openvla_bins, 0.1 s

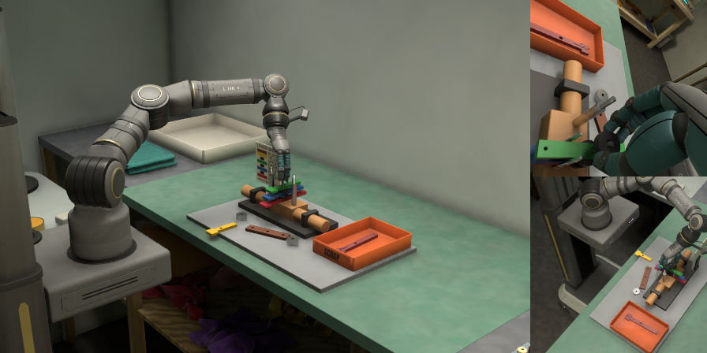R 43 -5 1702, 0 94 34, 5 34 -94, 18, tips 13 23 104, 20 54 106, 6 54 105. Base. Camera 711, -1 -94 -34

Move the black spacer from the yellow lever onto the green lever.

128 131 130 128 128 128 56 127 124 129 128 131 129 128 130 129 128 128 128
